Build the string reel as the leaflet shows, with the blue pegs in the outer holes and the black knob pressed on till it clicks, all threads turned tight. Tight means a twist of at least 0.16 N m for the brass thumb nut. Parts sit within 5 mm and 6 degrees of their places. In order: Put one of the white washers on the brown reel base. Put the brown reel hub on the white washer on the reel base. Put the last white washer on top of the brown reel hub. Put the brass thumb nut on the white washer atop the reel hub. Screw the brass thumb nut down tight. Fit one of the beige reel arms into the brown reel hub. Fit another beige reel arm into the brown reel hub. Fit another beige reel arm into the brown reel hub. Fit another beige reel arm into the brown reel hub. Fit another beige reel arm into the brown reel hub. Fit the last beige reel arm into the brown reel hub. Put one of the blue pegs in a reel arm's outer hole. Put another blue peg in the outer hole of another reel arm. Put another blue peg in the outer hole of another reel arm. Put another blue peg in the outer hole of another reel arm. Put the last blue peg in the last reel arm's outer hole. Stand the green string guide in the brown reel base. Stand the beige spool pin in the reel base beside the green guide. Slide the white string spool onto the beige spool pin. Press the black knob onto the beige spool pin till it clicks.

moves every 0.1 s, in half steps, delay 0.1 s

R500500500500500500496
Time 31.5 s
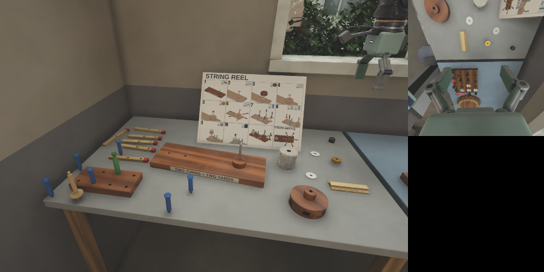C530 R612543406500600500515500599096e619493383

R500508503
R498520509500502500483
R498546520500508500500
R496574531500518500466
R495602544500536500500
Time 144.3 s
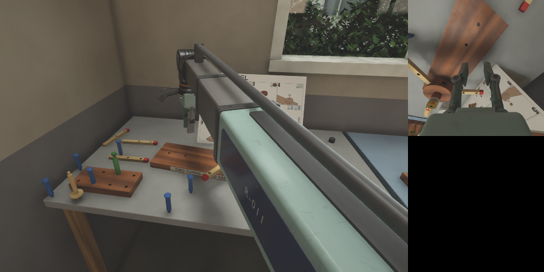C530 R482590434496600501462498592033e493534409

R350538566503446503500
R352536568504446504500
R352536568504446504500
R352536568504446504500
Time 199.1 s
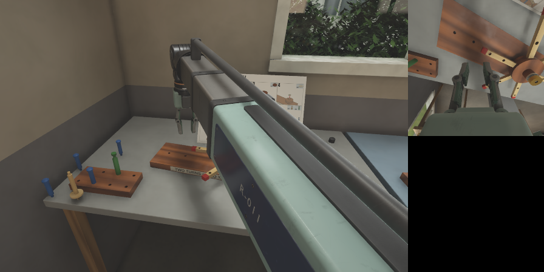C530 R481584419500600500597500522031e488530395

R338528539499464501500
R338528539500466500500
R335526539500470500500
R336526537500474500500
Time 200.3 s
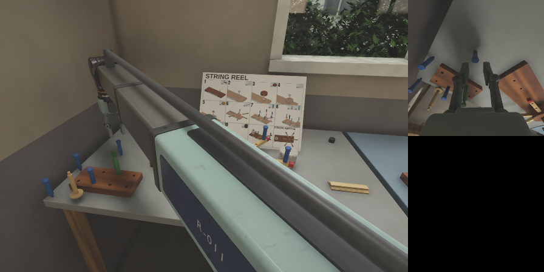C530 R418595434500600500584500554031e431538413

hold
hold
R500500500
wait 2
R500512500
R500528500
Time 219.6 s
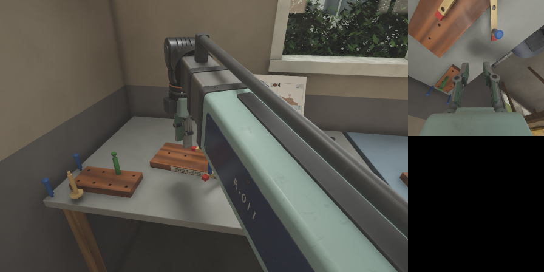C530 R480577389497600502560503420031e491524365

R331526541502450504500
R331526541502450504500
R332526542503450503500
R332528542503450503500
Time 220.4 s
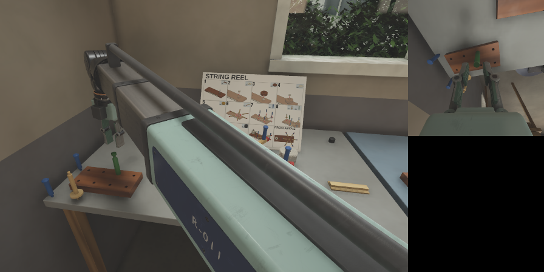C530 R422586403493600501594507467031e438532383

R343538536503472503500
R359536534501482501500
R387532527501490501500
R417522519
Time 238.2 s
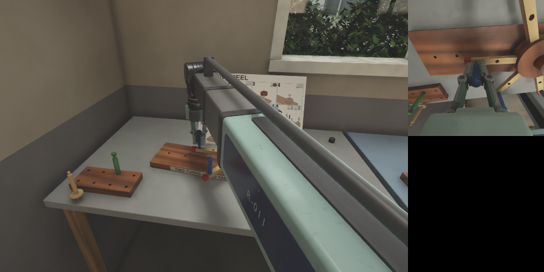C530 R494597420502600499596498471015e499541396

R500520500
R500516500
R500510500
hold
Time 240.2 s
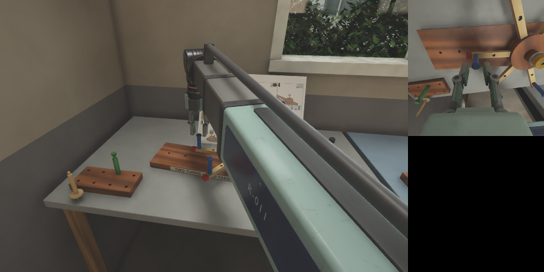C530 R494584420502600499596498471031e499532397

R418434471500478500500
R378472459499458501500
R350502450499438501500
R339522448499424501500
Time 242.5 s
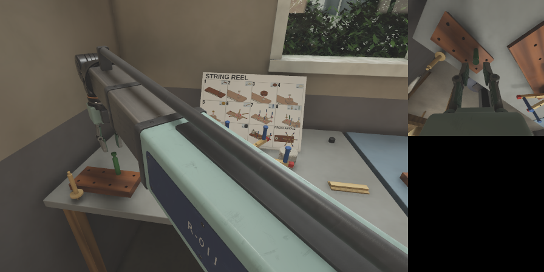C530 R428588398500600500581500559031e442532378

R499576501
R500572500
R500554500
R501538499
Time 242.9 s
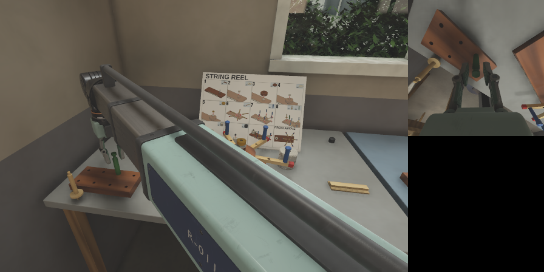C530 R428599399500600500581500559031e442541379

R500520500
R500510500
hold
R500502500500500500477
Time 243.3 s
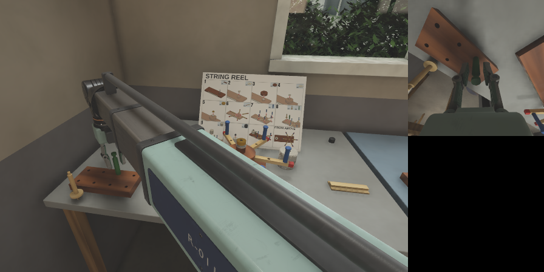C530 R428603399500600500581500559031e442546379

R500500500
hold
hold
hold
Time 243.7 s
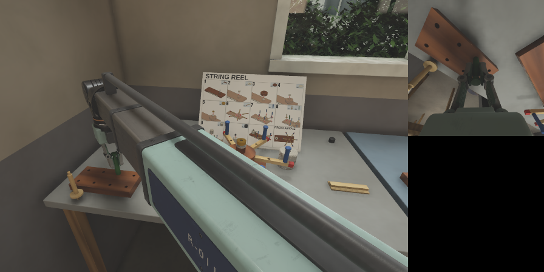C530 R428603399500600500581500559014e442546379

hold
R500486500
R500468500
R500436500
R506414503
R530412514500496500500
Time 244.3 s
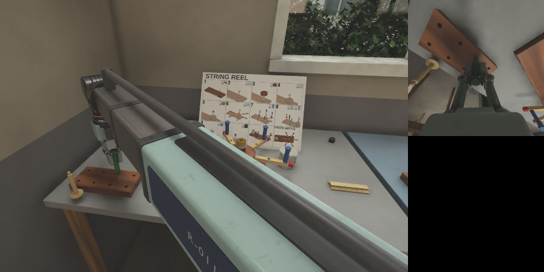C530 R428599399500600500581500559014e442542379

R562428530500490500500
R598460546500480500500
R625486559500468500500
R639506567500460500500
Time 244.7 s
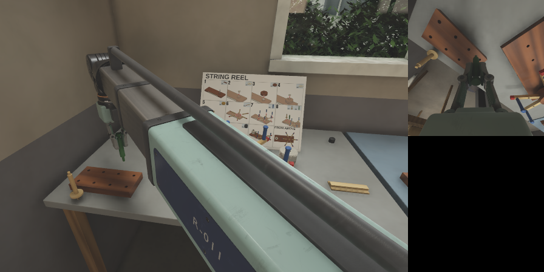C530 R435586402500600500578500562014e449531382

R645518570501456499500
R646524571501456499500
R642528567501458499500
R627526562501466499500
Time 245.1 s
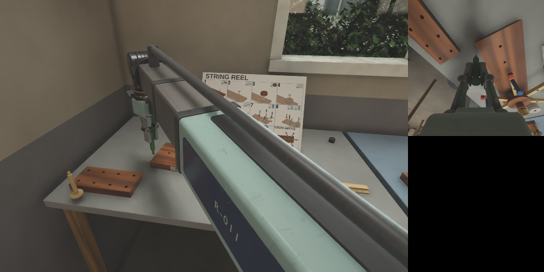C530 R458588413500600500562500579014e469533391

R610522554501474499500
R583516540
R556512527
R530506514500498500500
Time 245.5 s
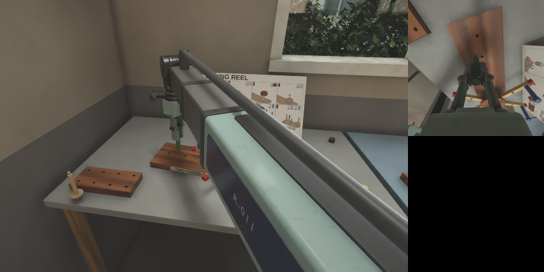C530 R477592423500600500548500588014e485536399

hold
R504500501
hold
hold
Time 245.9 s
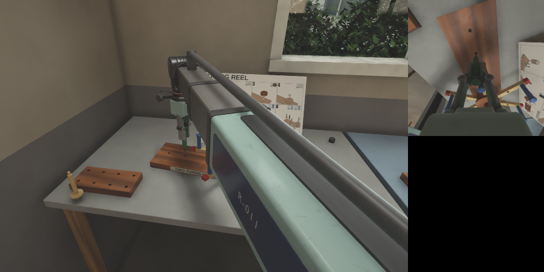C530 R481593424500600500547500588014e488537400

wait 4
R500502500
R500508500
R500512500
R500514500
R500512500
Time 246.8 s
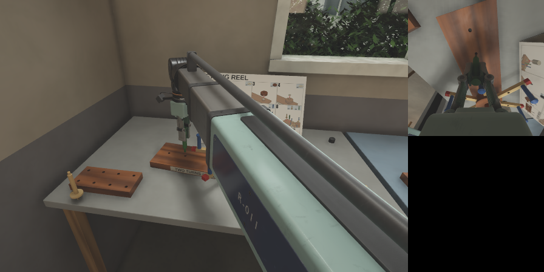C530 R481594424500600500547500588014e488538400

R500514500
R500514500
R500514500
R500514500
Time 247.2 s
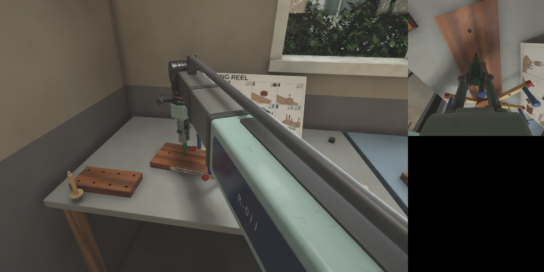C530 R481596424500600500547500588014e488540400

R500514500
R500514500
R500514500
R500514500
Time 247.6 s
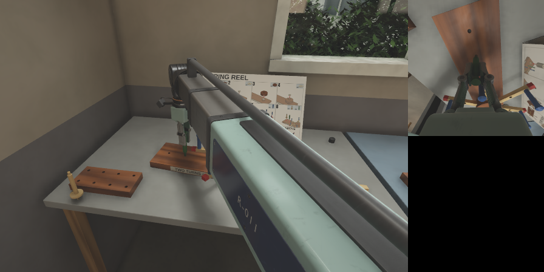C530 R481598424500600500547500588014e488542400

R500514500
R500514500
R500514500
R500514500
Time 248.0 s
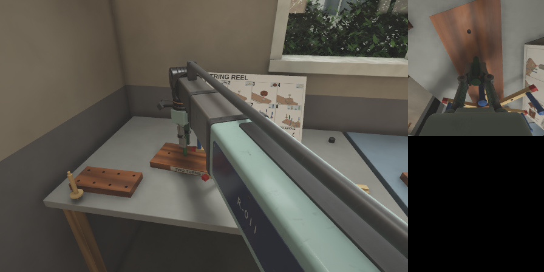C530 R481601424500600500547500588014e488544400

R500514500
R500510500
hold
hold
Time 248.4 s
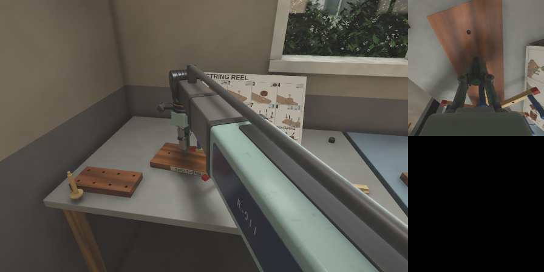C530 R481603424500600500547500588014e488546400

hold
R500502500500500500513
hold
hold
hold
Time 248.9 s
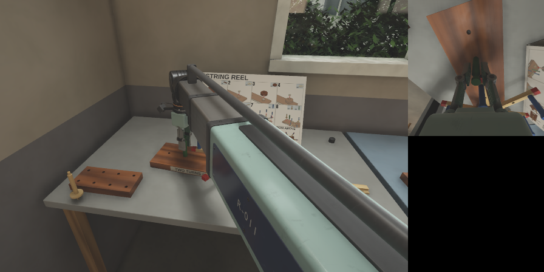C530 R481603424500600500547500588028e488546400

R500496500
R500482500
R500460500
R500424500
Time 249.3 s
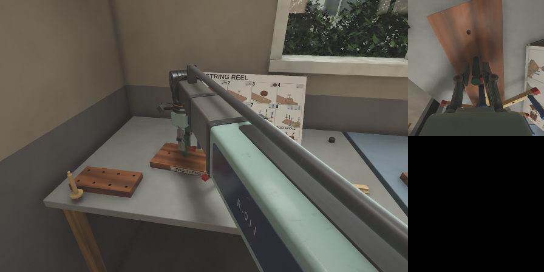C530 R481602424500600500547500588028e488544400

R499392499
R484380488
R462392476
R423426451500504500500
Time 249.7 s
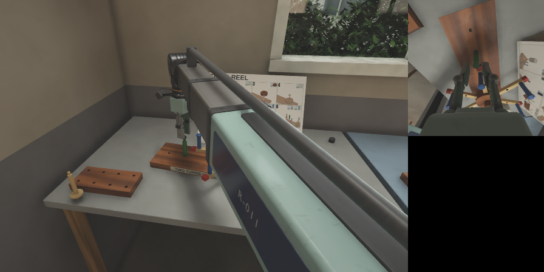C530 R481588424500600500547500588028e488533400

R388460430500508500500
R363488413500514500500
R353504406500516500500
R348514405500518500500
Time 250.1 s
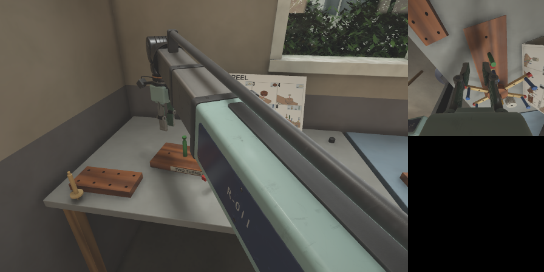C530 R465578414500600500550500586028e475525391

R348518405499520501500
R348520405499520501500
R350522407499520501500
R350522407499518501500
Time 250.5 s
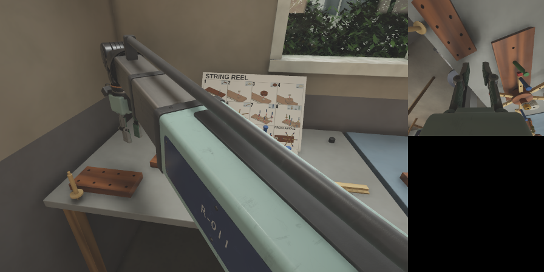C530 R441581399500600500559499581028e454527378

R351522408500518500500
R363520413500514500500
R379518422
R408514441499504501500
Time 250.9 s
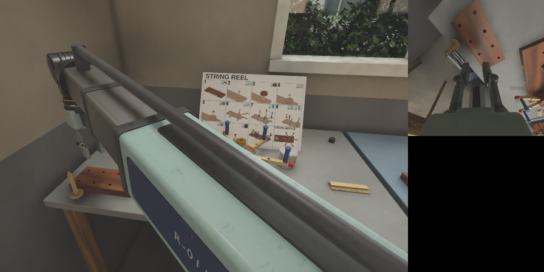C530 R417584384501600500567499574028e433530365

R436510461
R465506479
hold
hold
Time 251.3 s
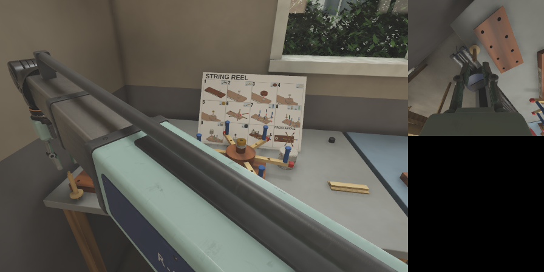C530 R404586376501600500568499573028e422531359

hold
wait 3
R500510500
R501526501
R501552501
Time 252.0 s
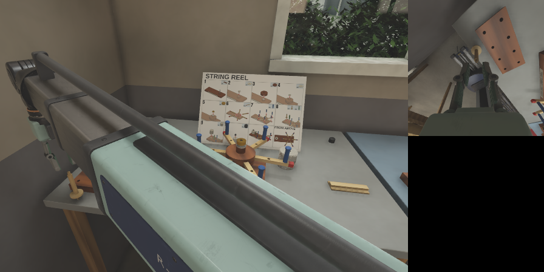C530 R404587376500600500568500573028e422532359

R501572501
R501580501
R501576499
R501558499
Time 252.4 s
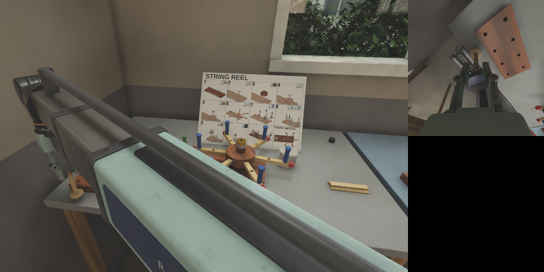C530 R404596376500600500568500573028e422540359

R500540500
R500524500
hold
hold
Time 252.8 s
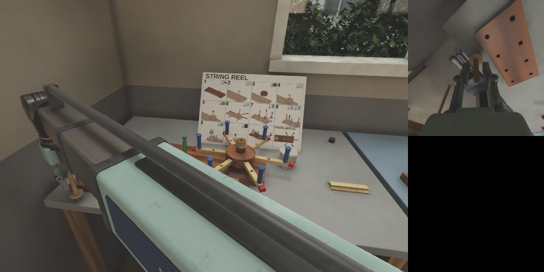C530 R404605376500600500568500573028e422548359

R500500500500500500479
hold
hold
hold
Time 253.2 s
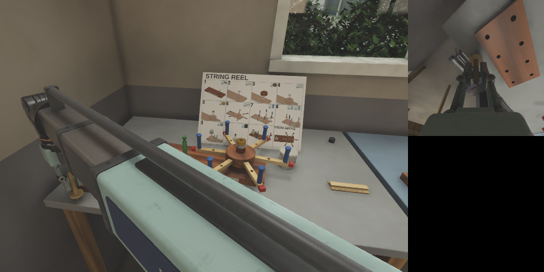C530 R404605376500600500568500573011e422548359

hold
hold
R500482500
R504464504500502500500
R528444523500504500500
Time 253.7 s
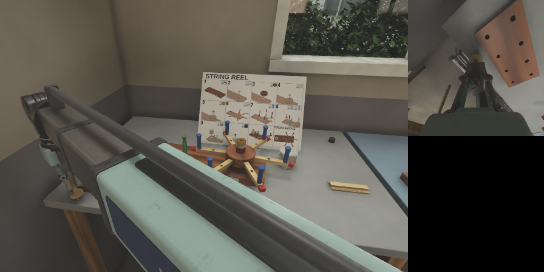C530 R404604376500600500568500573011e422547359

R556438548500508500500
R591448578500514500500
R614464598500522500500
R630484610500530500500
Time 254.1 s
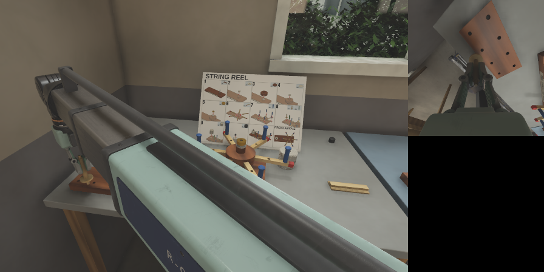C530 R414595384500600500572500569011e428539364

R633496616500534500500
R636502615501536499500
R636506615501536499500
R636506615501536499500
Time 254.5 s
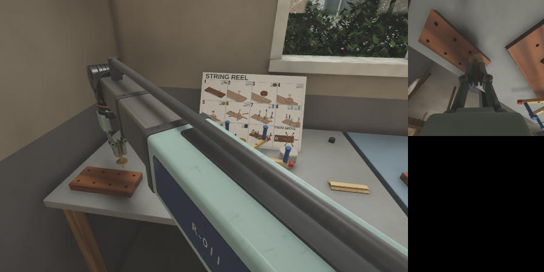C530 R435594403500600499584501555011e447538380

R633508616501532499500
R622508606501526499500
R609506594501518499500
R583504570500512500500
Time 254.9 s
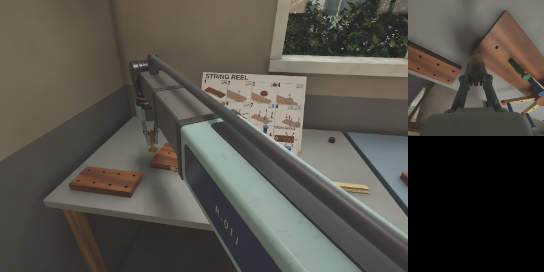C530 R456595421500600500592500539011e465539396

R556502548
R531502525
hold
hold
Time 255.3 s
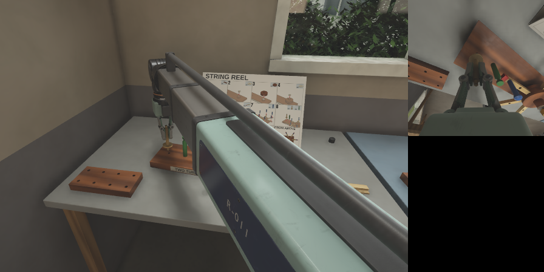C530 R465595429500600500593501536011e474539405

hold
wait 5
R500502500503500500500
R500508500506500500500
R500512500507500501500
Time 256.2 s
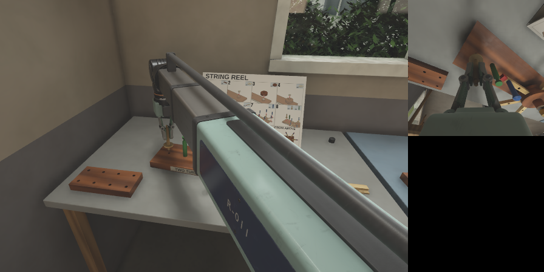C530 R466596429500600500593500536011e475539405

R500514500
R500514500
R500516500
R500516497
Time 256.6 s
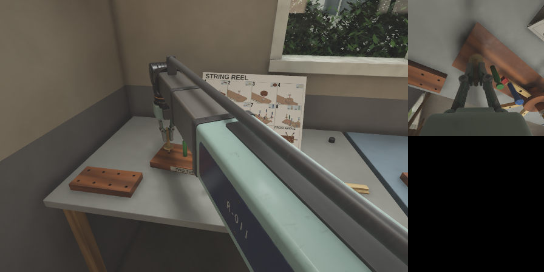C530 R466598429499600503593500536011e475541404

R500516500
R500514500
R500514500
R500514500
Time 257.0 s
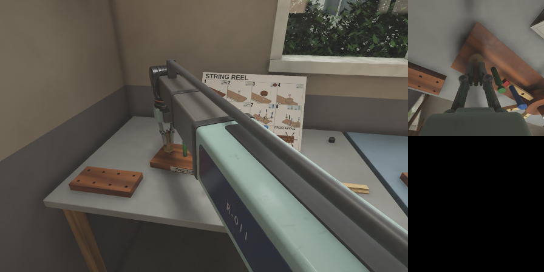C530 R466600429499600503593500536011e475543404

R500516500
R500516500
R500516500
R500512500
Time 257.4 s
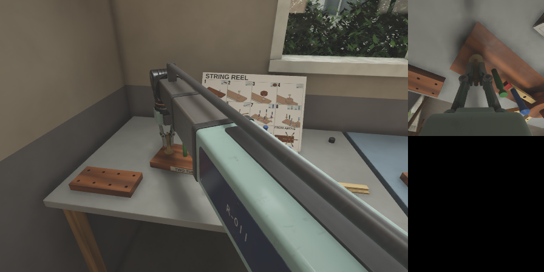C530 R466603429499600503593500536011e475545404

hold
hold
hold
R500502500500500500512
hold
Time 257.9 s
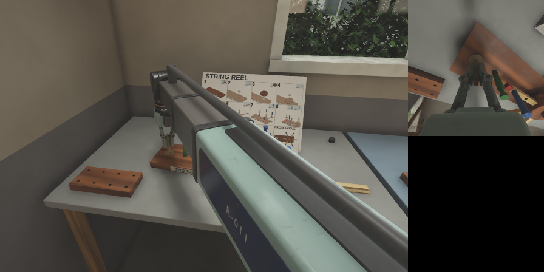C530 R466604429499600503593500536011e475547404

hold
R500500500
R500490500
R500476500
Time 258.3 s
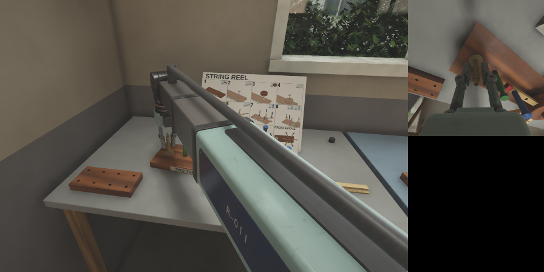C530 R466604429499600503593500536023e475547404

R500446500
R500410500
R506386500500500500505
R517380496
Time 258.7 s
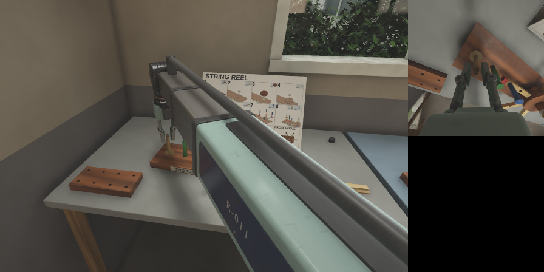C530 R466595429499600503593500536023e475541404

R548400495500498500517
R592428491
R631460487499496499513
R656484483499494499500
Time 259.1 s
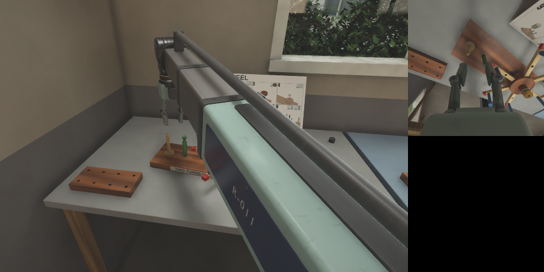C530 R474579428499600503593500537043e480526403

R666502481499492499515
R669510481499492499500
R670514482499490499512
R669516484499490499500
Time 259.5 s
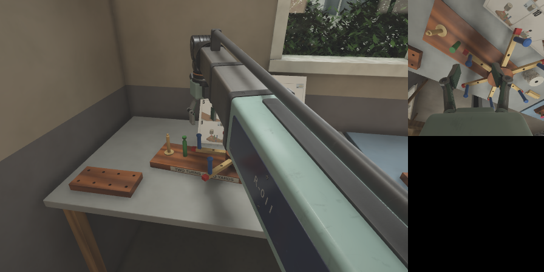C530 R501579425499600502591500540069e503525400

R669520484499490499500
R668522482499490499500
R668526482499490499500
R666532481499490499500
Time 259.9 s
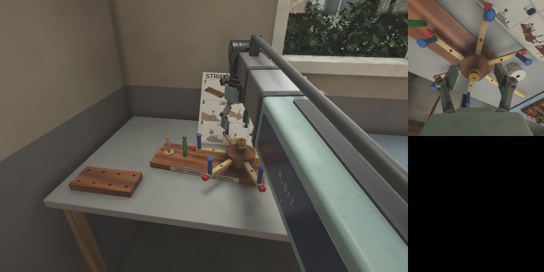C530 R528582422499600501589500546076e527527397

R663542484497490497500
R661554484497492497500
R648560486499494499500
R631562487499496499500
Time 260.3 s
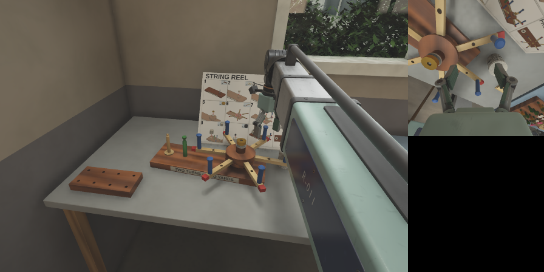C530 R555589419499600500586500550076e549533395

R603552491
R573540494500498497500
R547524496
hold
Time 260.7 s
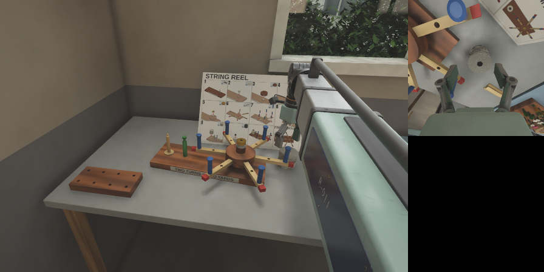C530 R571597418500600500586500552076e565540394

hold
hold
hold
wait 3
R500512500
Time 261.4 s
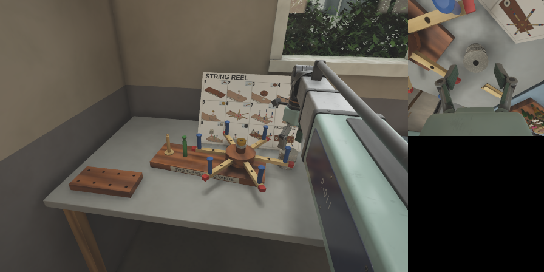C530 R573598418500600500585500552076e567542393

R500526500
R500546500
R500556500
R500554500
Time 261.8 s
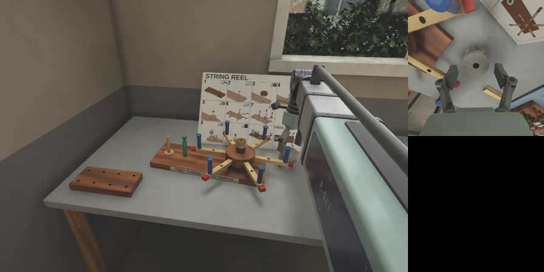C530 R573604418500600500585500552076e567547393

R500540500
R500524500
hold
hold
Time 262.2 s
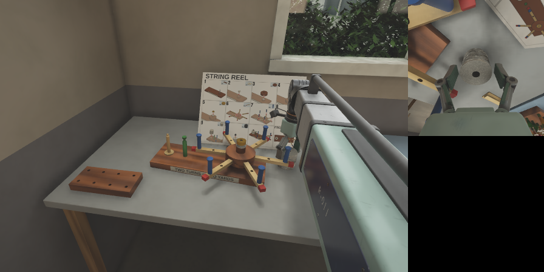C530 R573609418500600500585500552076e567551394

R500500500500500500476
hold
hold
hold
